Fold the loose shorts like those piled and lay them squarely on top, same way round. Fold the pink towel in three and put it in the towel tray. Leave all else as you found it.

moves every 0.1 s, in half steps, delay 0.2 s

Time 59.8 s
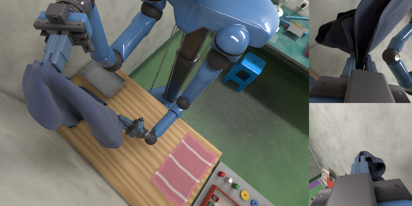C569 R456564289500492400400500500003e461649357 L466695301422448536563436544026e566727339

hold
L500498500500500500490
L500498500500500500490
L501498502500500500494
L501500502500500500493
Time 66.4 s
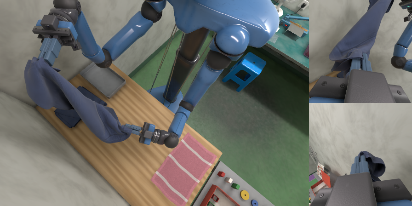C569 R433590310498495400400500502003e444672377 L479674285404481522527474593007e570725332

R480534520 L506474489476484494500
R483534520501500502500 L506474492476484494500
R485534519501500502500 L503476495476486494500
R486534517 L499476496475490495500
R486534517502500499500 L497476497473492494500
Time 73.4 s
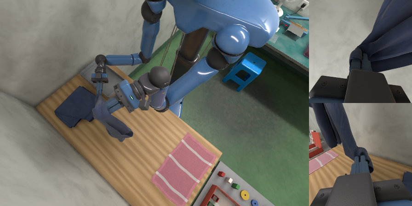C569 R431719345504514401400500496003e500733432 L463623286415521451548571448007e524690322

hold
hold
hold
R501500502500500500540
R501500502500500500540
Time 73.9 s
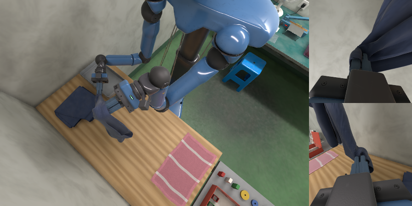C569 R431719345504514401400500496003e500733432 L463623286415521451548571448007e524690322

R501500502500500500540
R501500502500500500540
R501498502500500500540
R500498500500500500540
R500498500500500500535
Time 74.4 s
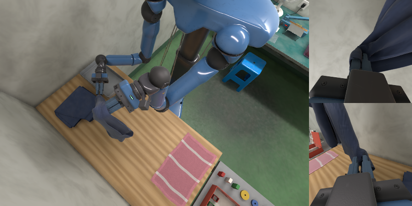C569 R431719345504514401400500496013e500733432 L463623286415521451548571448007e524690322

hold
hold
hold
hold
hold
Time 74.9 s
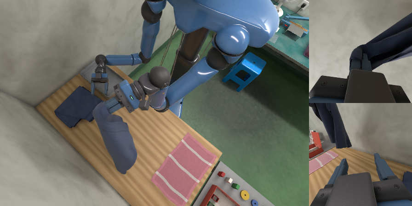C569 R431719345504514401400500496070e500733432 L463623286416521451548570448007e524690322

hold
hold
hold
hold
hold
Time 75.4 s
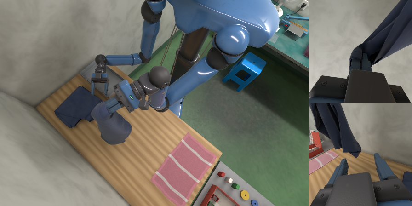C569 R431719345504514401400500496070e500733432 L463623286416521451548570448007e523690322

hold
hold
hold
hold
hold
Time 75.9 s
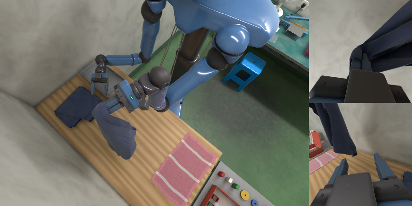C569 R431719345504514401400500496070e500733432 L463623286416521451548570448007e524690322

hold
hold
hold
hold
hold
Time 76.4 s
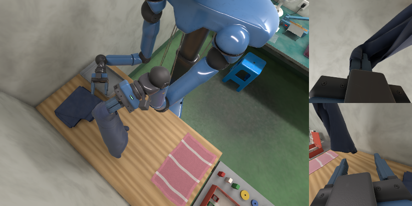C569 R431719345504514401400500496070e500733432 L463623286416521451548570448007e524690322

hold
hold
hold
hold
hold
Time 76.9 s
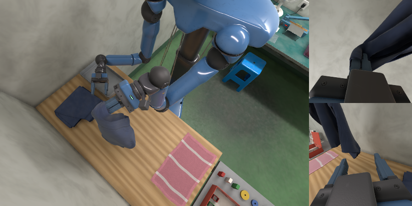C569 R431719345504514401400500496070e500733432 L463623286416521451548570448007e523690322

hold
hold
hold
hold
hold
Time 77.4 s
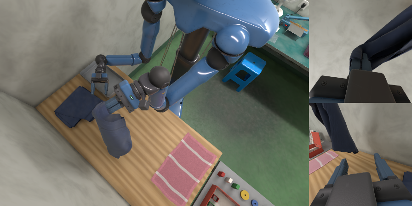C569 R431719345504514401400500496070e500733432 L463623286416521451548570448007e524690322

hold
hold
hold
hold
hold
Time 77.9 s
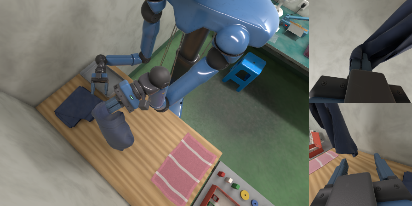C569 R431719345504514401400500496070e500733432 L463623286416521451548570448007e524690322

hold
hold
hold
hold
hold
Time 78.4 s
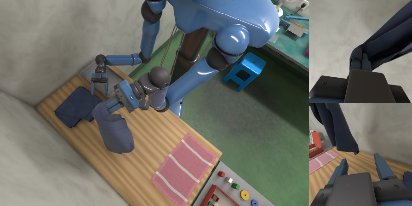C569 R431719345504514401400500496070e500733432 L463623286416521451548570448007e524690322

hold
hold
hold
hold
hold
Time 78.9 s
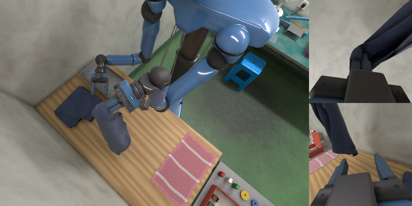C569 R431719345504514401400500496070e500733432 L463623286416521451548570448007e524690322

hold
hold
hold
hold
hold
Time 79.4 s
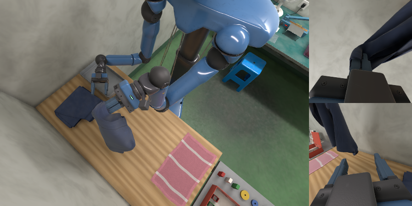C569 R431719345504514401400500496070e500733432 L463623286416521451548570448007e524690322

hold
hold
hold
hold
hold
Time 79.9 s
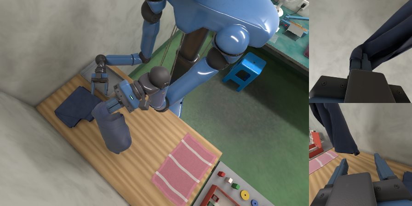C569 R431719345504514401400500496070e500733432 L463623286416521451548570448007e524690322

hold
hold
hold
hold
hold
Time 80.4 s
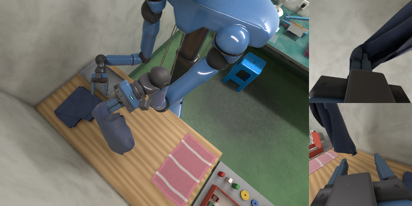C569 R431719345504514401400500496070e500733432 L463623286416521451548570448007e524690322

hold
hold
hold
hold
hold
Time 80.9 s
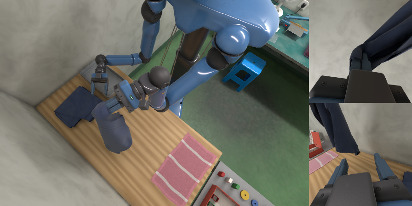C569 R431719345504514401400500496070e500733432 L463623286416521451548570448007e524690322

hold
hold
hold
hold
hold
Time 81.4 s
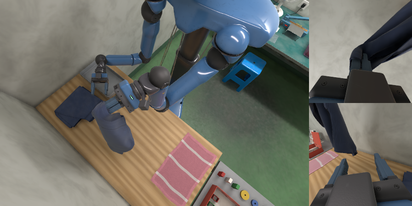C569 R431719345504514401400500496070e500733432 L463623286416521451548570448007e524690322

hold
hold
hold
hold
hold
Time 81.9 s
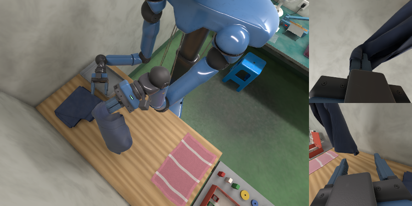C569 R431719345504514401400500496070e500733432 L463623286416521451548570448007e524690322

hold
hold
hold
hold
hold
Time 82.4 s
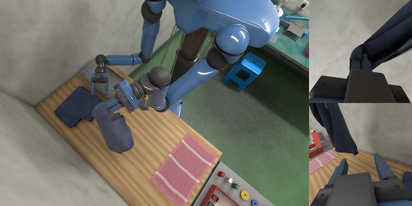C569 R431719345504514401400500496070e500733432 L463623286416521451548570448007e524690322

hold
hold
hold
hold
hold
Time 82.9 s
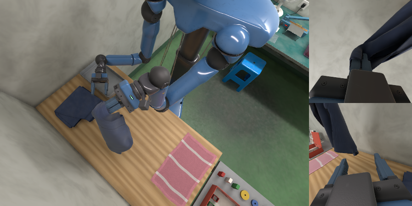C569 R431719345504514401400500496070e500733432 L463623286416521451548570448007e524690322

hold
hold
hold
hold
hold
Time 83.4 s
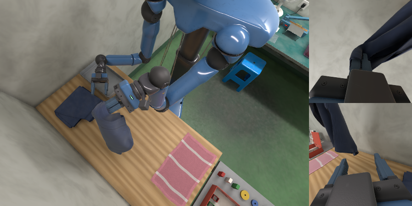C569 R431719345504514401400500496070e500733432 L463623286416521451548570448007e524690322

hold
hold
hold
hold
hold
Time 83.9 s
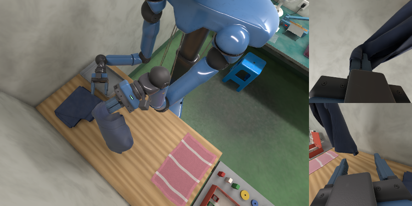C569 R431719345504514401400500496070e500733432 L463623286416521451548570448007e524690322

hold
hold
hold
hold
hold
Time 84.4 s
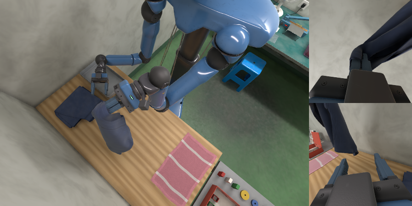C569 R431719345504514401400500496070e500733432 L463623286416521451548570448007e524690322

hold
hold
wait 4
L502498499
L500500497503498500500
L498504494507496499500
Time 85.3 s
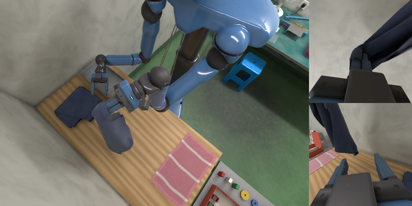C569 R431719345504514401400500496070e500733432 L463623286416521451548570448007e524690322

L496506490510496499500
L495506486511494498500
L494508481514492498500
L493510480517492498500
L492514478519492497500
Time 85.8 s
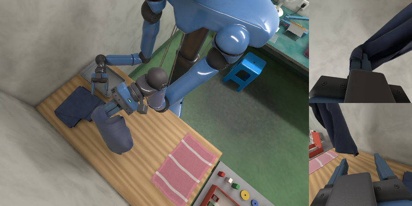C569 R431719345504514401400500496070e500733432 L462625283418526450551574455007e523688321

L492512478519490497500
L492510478519490497500
L493512480519490497500
L493512480519490497500
L493510480520490498500
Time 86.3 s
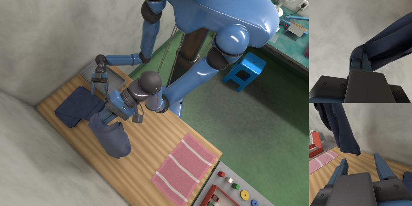C569 R431719345504514401400500496070e500733432 L459629277423539449556579475007e522684319

L493510480520490498500
L491510481519490497500
L491510481519492497500
L493508483519492497500
L493508483519490497500
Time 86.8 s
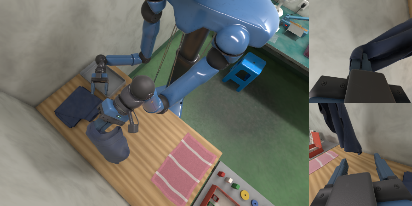C569 R431719345504514401400500496070e500733432 L457633271429550450560580496007e520679316

L493508483519490497500
L493506483517490495500
L493508483517488493500
L493506483517488493500
L493506483515490492500
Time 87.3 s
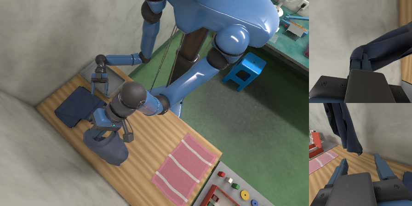C569 R431719345504514401400500496070e500733432 L454636266436562454563576516007e519672313

L494506484515490492500
R501500502 L492506485515490492500
L492506485515488492500
L494504484515488492500
L495504486515490492500
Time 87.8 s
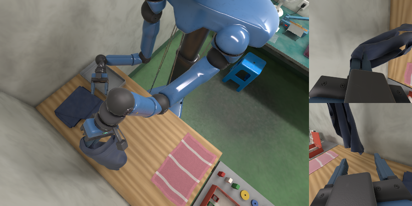C569 R431719345504514401400500496070e500733432 L452638261446573458566568533007e518664311

L494504487515490492500
L494504487516490491500
L494502487515490492500
L495502488513490494500
L495500491510492496500
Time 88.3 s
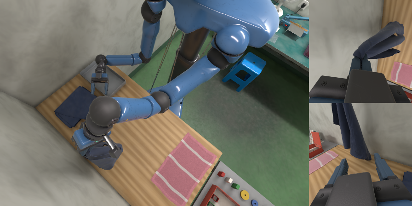C569 R431719345504514401400500496070e500733432 L450640256457583465567556550007e517653309

L498498494509494498500
L500498497506496498500
L500498497
hold
hold
